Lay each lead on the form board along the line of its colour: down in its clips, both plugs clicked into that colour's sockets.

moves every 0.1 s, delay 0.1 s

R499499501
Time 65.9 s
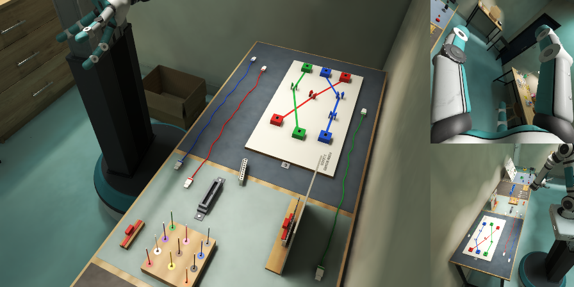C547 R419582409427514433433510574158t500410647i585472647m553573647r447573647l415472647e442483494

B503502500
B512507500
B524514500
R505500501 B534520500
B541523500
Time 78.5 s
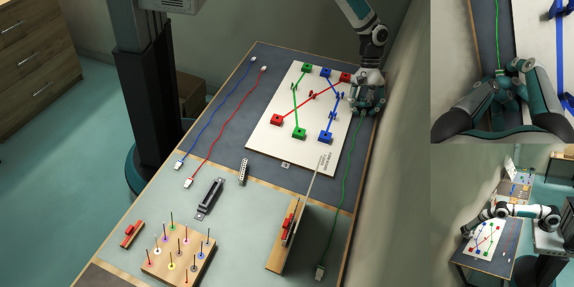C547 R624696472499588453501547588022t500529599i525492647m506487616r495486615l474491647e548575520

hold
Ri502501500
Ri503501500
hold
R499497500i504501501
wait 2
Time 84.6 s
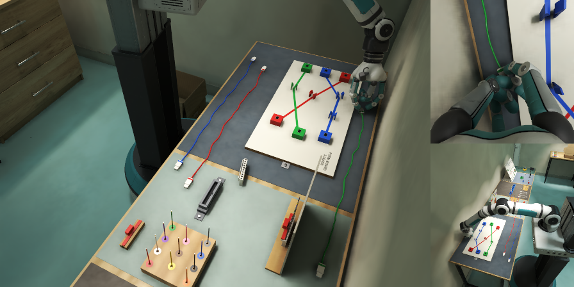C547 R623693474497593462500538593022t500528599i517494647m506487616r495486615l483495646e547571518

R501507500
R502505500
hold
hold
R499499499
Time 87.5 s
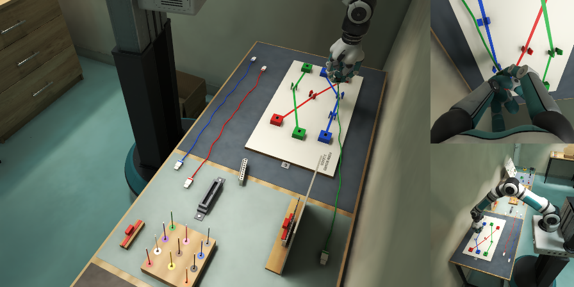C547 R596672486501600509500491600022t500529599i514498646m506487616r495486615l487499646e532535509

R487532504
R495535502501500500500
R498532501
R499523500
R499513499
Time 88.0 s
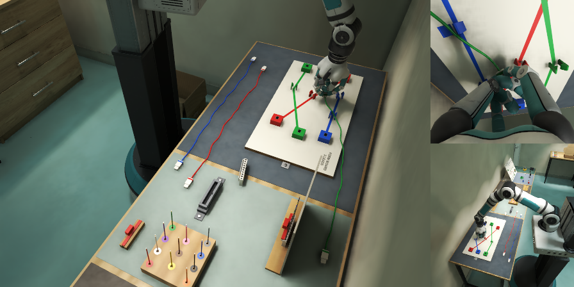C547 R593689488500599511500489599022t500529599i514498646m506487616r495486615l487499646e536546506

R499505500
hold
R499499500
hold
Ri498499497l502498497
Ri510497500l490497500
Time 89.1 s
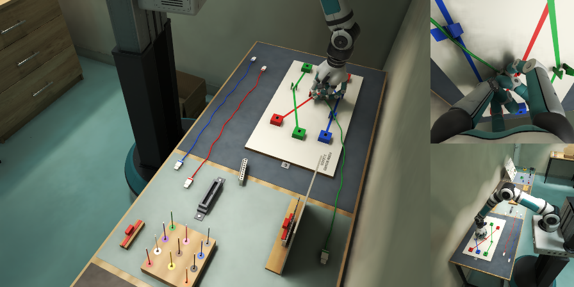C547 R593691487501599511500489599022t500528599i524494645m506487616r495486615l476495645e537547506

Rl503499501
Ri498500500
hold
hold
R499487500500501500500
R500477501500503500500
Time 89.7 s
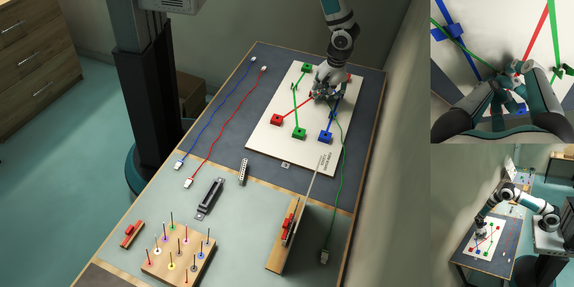C547 R593690488500599511500489599022t500529599i522494646m506487616r495486615l479493646e536545506

R500478500501510502500
R499486500502518504500
R500491499503524505500
R500493500503527505500
R499493500503528506500
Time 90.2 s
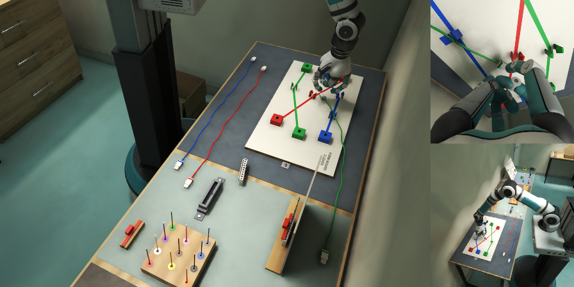C547 R593682488499599513525488596022t500528599i522494646m506487616r495486615l479493646e535542507

R499492500503527507500
R499493499503527507500
R499494499503528507500
R499493499503528507500
R499493500503527508500
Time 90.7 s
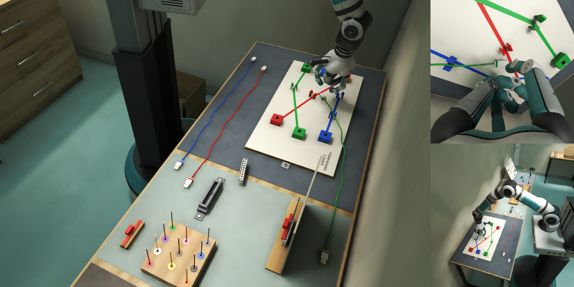C547 R593679488495598520572490569022t500529599i522494646m506487616r495486615l479493646e534542505

R499493499503527508500
R500494499503527509500
R499493500503527509500
R499493500502527509500
R500493499502527510500
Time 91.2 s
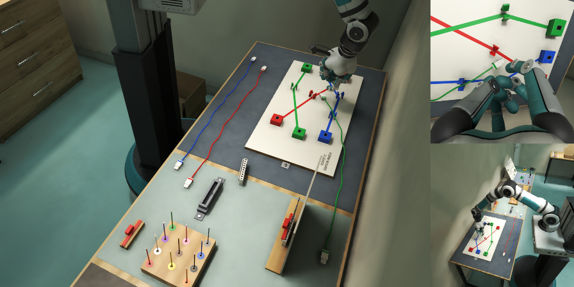C547 R593675488492595529598503519022t500529599i522494646m506487616r495486615l479493646e534544503

R500494498503526511500
R500496496502526511500
R500499496502526511500
R501501497502526511500
R501503497502526512500
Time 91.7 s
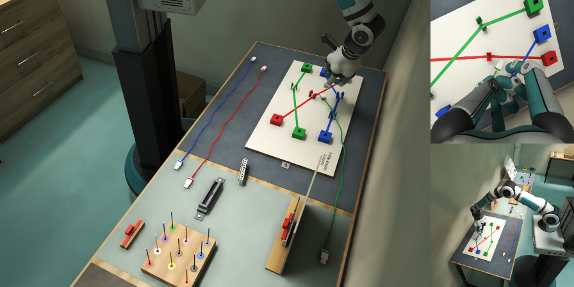C547 R594673487489592537594521475022t500529599i522494646m506487616r495486615l479493646e534547500

R500505497502526513500
R500505497502525513500
R500505497502525513500
R500506497502525514500
R500506497502525514500
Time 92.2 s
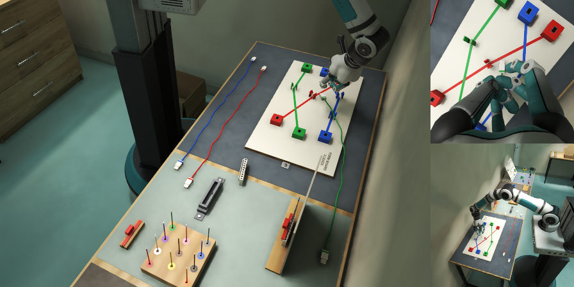C547 R594676485487588546564543436022t500529599i522494646m506487616r495486615l479493646e535555496

R500506498502524514500
R500510498501520512500
R500515497501514510500
R500511498501508505500
hold
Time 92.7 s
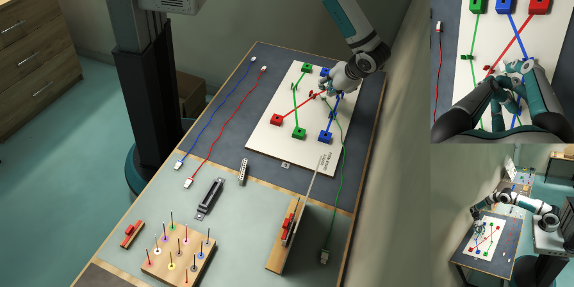C547 R595682484486583554521556420022t500528599i522494646m506487616r495486615l479493646e536567493

hold
hold
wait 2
R499499501
hold
R500499501
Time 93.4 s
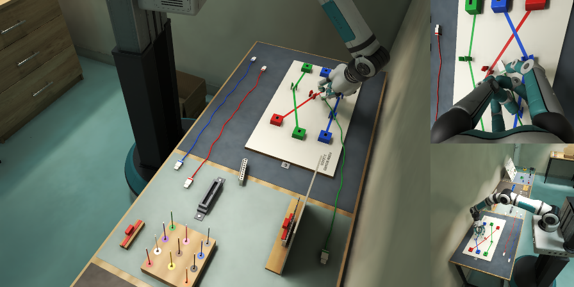C547 R595682484487583554520556420022t500529599i522494646m506487616r495486615l479493646e536567493

hold
hold
hold
R494508502500499500500
R489516504500498501500
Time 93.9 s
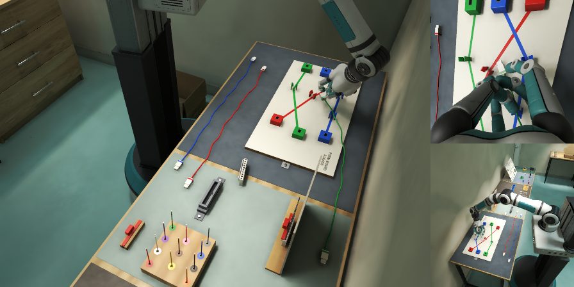C547 R595683484487583554520556420022t500529599i522494646m506487616r495486615l479493646e536567493

R491518504
R497515502
R499512501
R499508500
hold
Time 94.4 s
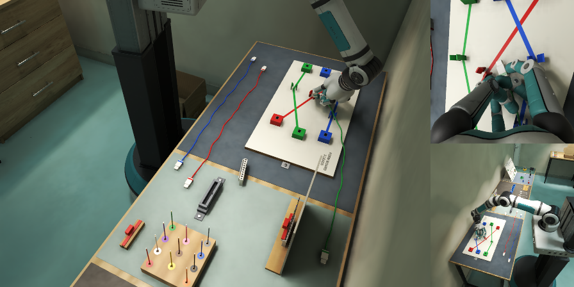C547 R593691485485583554521556420022t500529599i522494646m506487616r495486615l479493646e537572493

hold
hold
hold
Ri490503500l510503500
Ri484504495l515505495
Ri483505493l517505493
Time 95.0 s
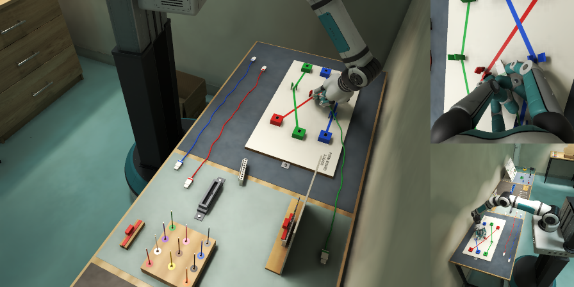C547 R592692485485583554521556420022t500529599i515496646m506487616r495486615l485496646e537573493

Ri481506489l518506489
Ri479505486l520504487
hold
Ri480502487
Rl520501488
hold
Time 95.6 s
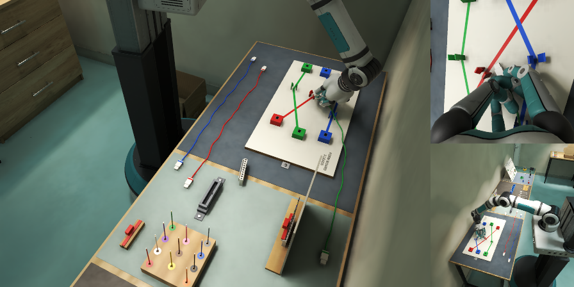C547 R592692485485583554521556420022t500529599i513499645m506487616r495486615l487499645e537573493

hold
R499486501496502493500
R498472503492504487500
R497464509489503486500
R496468517487501486500
R496473528484498486500
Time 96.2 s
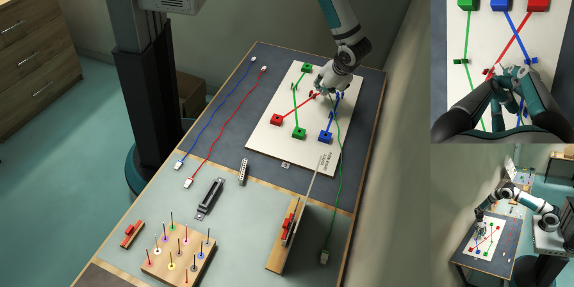C547 R593681488502590543526541413022t500529599i513499645m506487616r495486615l487499645e533553495

R493478536483496486500
R493481539482494487500
R493484537481492488500
R494486535481491490500
R494488532482491491500
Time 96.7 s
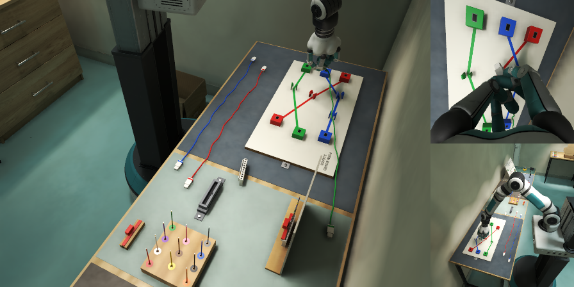C547 R590670508525596510544498410022t500529599i513499645m506487616r495486615l487499645e525522518

R496491524486492493500
R496495516491494496500
R497497512493496497500
R498497512494496496500
R498497513494496496500
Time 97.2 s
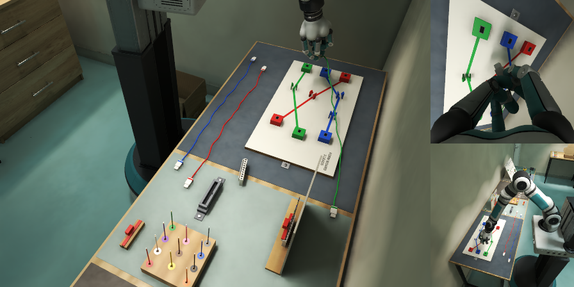C547 R589667517534594495552477418022t500528599i513499645m506487616r495486615l487499645e523517529

R496497516491494496500
R495497524486491493500
R494498531483488492500
R494499533482487491500
R494500531482487492500
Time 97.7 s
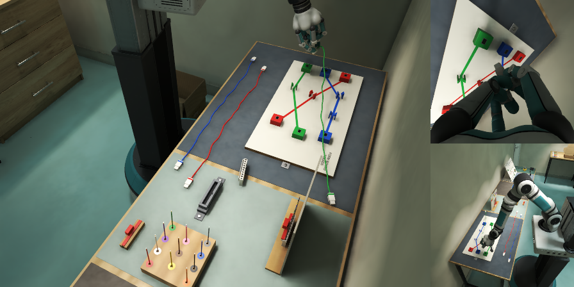C547 R587666529546587481560454435022t500529599i513499645m506487616r495486615l487499645e523516539

R495500530482487492500
R495500529482487492500
R495500528482487492500
R496500521486490494500
R497500510493495497500
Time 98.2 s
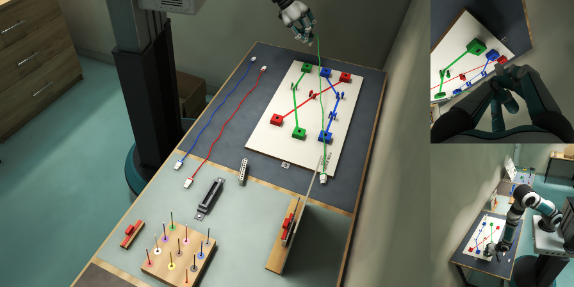C547 R586666545564570467563428470022t500528599i513499645m506487616r495486615l487499645e526522558

hold
hold
hold
hold
hold
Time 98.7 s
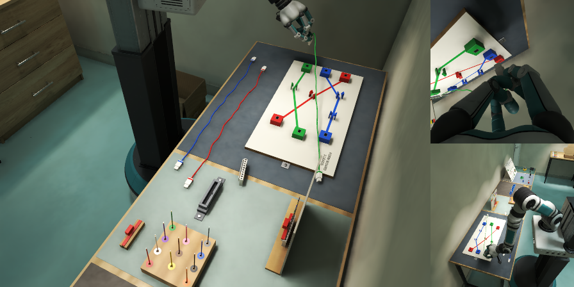C547 R585666546566568466563426474022t500529599i513499645m506487616r495486615l487499645e527524561

hold
hold
hold
hold
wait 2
R498499496
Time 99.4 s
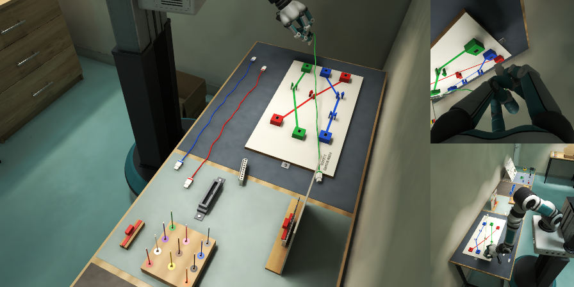C547 R585666546566568466563426474022t500529599i513499645m506487616r495486615l487499645e527523561

R497502481
R495507467
R495515470
R497520482
R498523493
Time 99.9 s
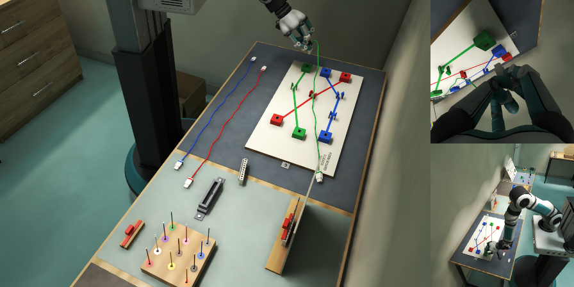C547 R584672534566568466563426474022t500528599i513499645m506487616r495486615l487499645e533529554

R498523498
R499514499
hold
hold
hold
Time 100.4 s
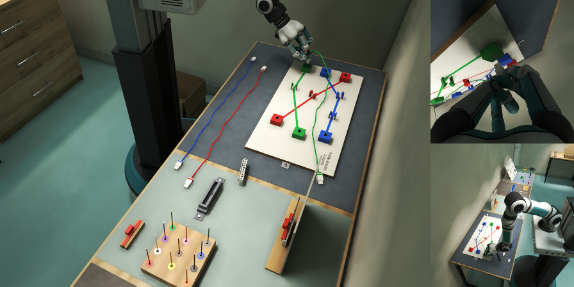C547 R584679534566568466563426474022t500529599i513499645m506487616r495486615l487499645e537535554

hold
hold
hold
hold
R499503500500499500500
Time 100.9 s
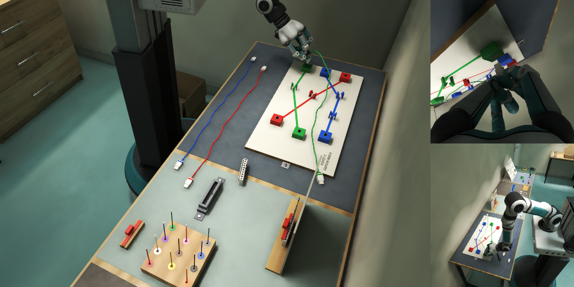C547 R584679534566568466563426474022t500528599i513499645m506487616r495486615l487499645e537535554

R499508501501497500500
R499508501
R499506500
R499504500500500499500
R499503499
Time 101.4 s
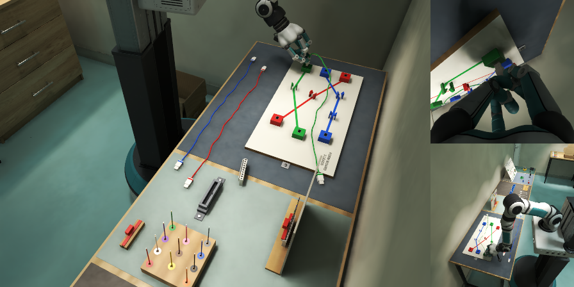C547 R584683535567568468563426475022t500529599i513499645m506487616r495486615l487499645e539539554

R499502498
R500501498
R501500497
R501500498
R498502500
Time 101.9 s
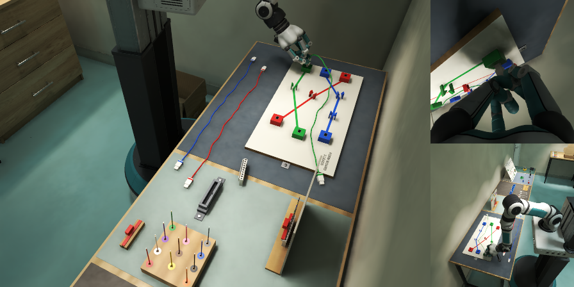C547 R585683534567567468563426475022t500529599i513500645m506487616r495486615l487500645e540539553

R496504501
R496506501
R496506501
R497507500
R498507500
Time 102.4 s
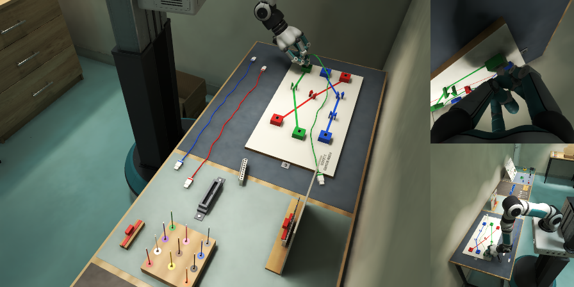C547 R583685535567567468562426475022t500529599i513503644m506487616r495486615l487503643e541542554

R499506500
R500504499
R501500499
R501497498
R501497498
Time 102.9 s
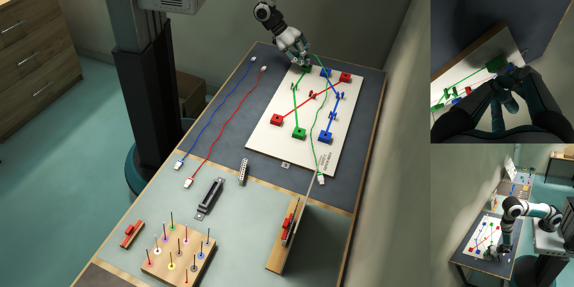C547 R583685535567567468563426475022t500529599i513503644m506487616r495486615l487503643e541541554

hold
hold
hold
Ri510497500l490497500
hold
Ri510497500l490497500
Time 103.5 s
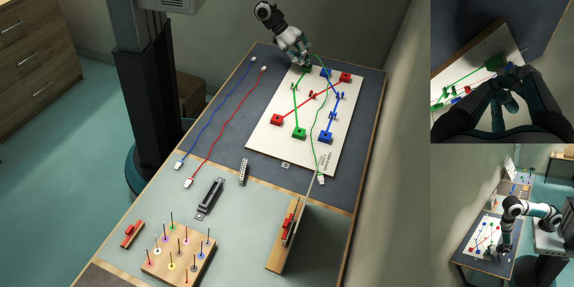C547 R584685535567567468563426475022t500528599i516501644m506487616r495486615l485501643e540541554

Ri511495500l489495500
Ri503495502l496495502
Ri499496502l501495502
Rl504497503
Ri496499501
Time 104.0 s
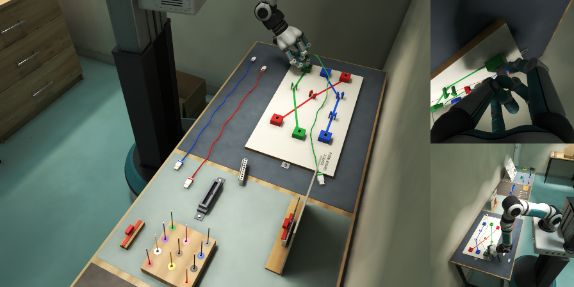C547 R584685535567567468563426475022t500529599i524494646m506487616r495486615l477494646e540541554

hold
hold
R500494499
R502488499
R503486499
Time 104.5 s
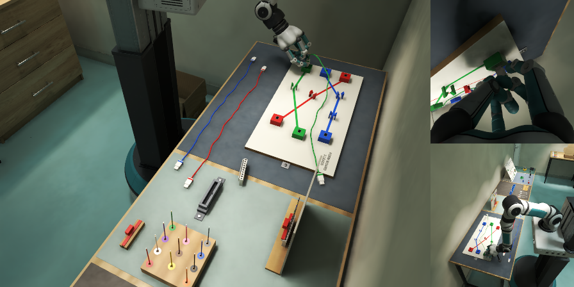C547 R584683534567567468563426475022t500528599i521494646m506487616r495486615l478494646e539539553

R503488499499500501500
R501492499
hold
hold
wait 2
Ri490503500l510503500
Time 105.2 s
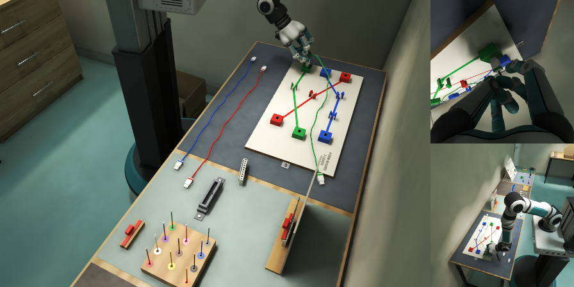C547 R585679534566568468563427476022t500529599i521494646m506487616r495486615l479494646e538535553

Ri487504497l514504497
Ri485504495l515504495
Ri483505492l517505492
hold
hold
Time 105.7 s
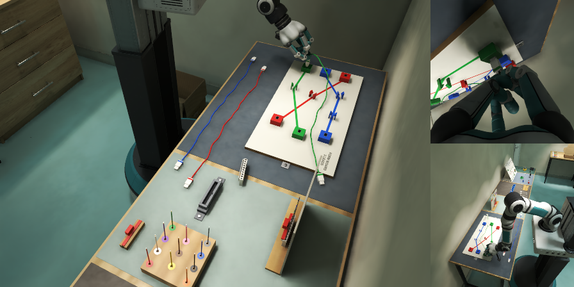C547 R585680534566568468563427476022t500529599i508498644m506487616r495486615l491498644e538536553

hold
hold
Rl511502493
hold
hold
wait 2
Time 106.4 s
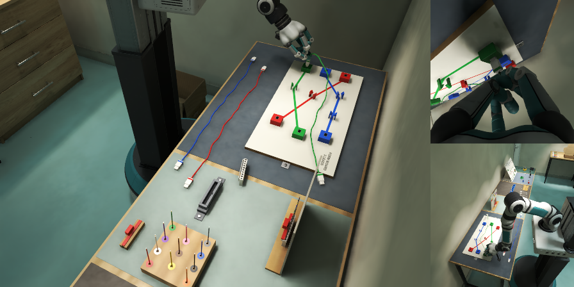C547 R585680534566568468563427476022t500529599i508499645m506487616r495486615l492498645e538536553

hold
R499499499
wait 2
R499499499
R499500499
R499502498
R498504498
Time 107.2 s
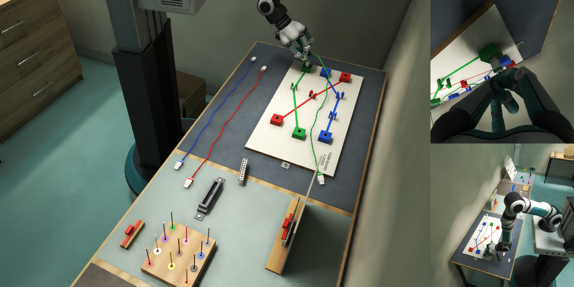C547 R585680534566568468563426476022t500528599i508499644m506487616r495486615l491499645e538536553

R498506499
R498508500
R497509500i483500489
R495510500i482499489
R494510500l519497490
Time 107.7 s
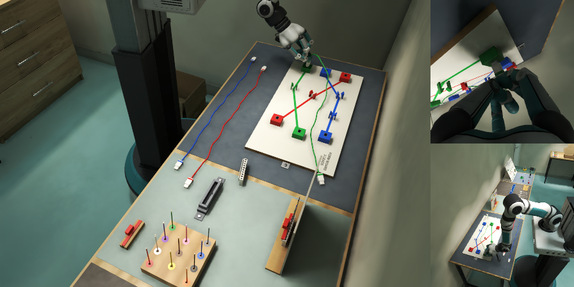C547 R586682534567567468563426476022t500529599i508503643m506487616r495487615l491503643e539538553

R495510500i482497490r515499482l519496490
R498508500
R498509499
R498510498m484498483r515499483
R497510497
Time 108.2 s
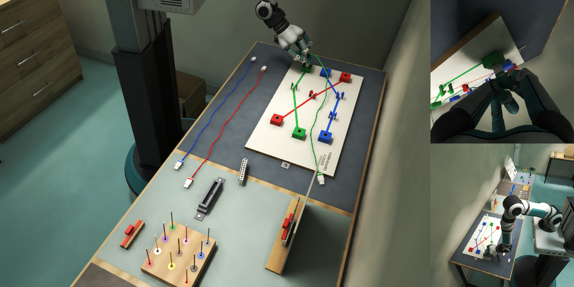C547 R585683534567566468562425476021t500529598i508505642m506488616r495487615l491505643e540540554

R496510499
hold
hold
hold
R498502499
R499495499
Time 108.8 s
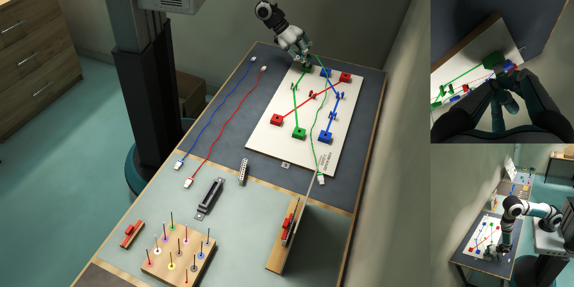C547 R585684534568566468562425476021t500529598i508505642m505488615r495488615l491505642e540540554

R500496498m485498484r515499484
R499498499
hold
hold
R498501499
